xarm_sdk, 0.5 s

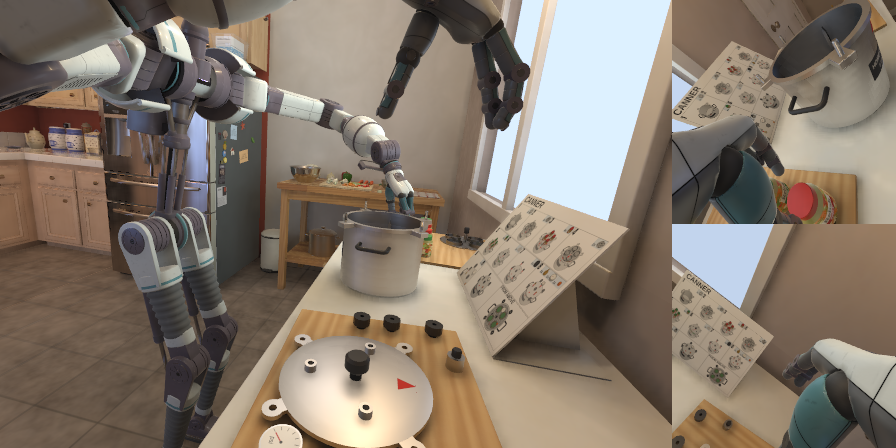R 688 -436 1268, -1 0 -100, 99 12 -1, 119, tips 21 -14 152, 34 129 154, 9 130 155. L 660 210 983, 13 10 -99, -57 82 0, 35, tips 21 -19 153, 21 -96 154, 9 -54 93. Base. Camera 646 -895 1213, -18 96 -24, 98 20 8
right.set_servo_cartesian([687.8, -436.0, 1268.0, -179.4, -0.2, 96.6])
right.set_gripper_position(850)
right.move_thumb(21.4, -13.7, 151.9)
right.move_index(34.0, 129.4, 153.7)
right.move_middle(8.9, 130.3, 154.5)
left.set_servo_cartesian([660.3, 210.5, 982.8, 179.9, 9.4, -145.0])
left.set_gripper_position(253)
left.move_thumb(20.9, -19.4, 153.3)
left.move_index(21.3, -96.2, 154.2)
left.move_middle(8.8, -54.3, 92.6)
base.move(0.0, 0.0, 0.0)

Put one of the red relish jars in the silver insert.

right.set_servo_cartesian([687.7, -436.3, 1267.8, -179.4, -0.2, 96.6])
right.move_thumb(21.2, -13.5, 151.9)
right.move_middle(8.3, 130.3, 154.5)
left.set_servo_cartesian([660.5, 210.6, 976.4, 179.8, 9.6, -145.0])
left.set_gripper_position(256)
left.move_thumb(21.0, -19.4, 153.3)
left.move_middle(8.8, -54.5, 92.2)
base.move(0.2, 0.0, 0.0)
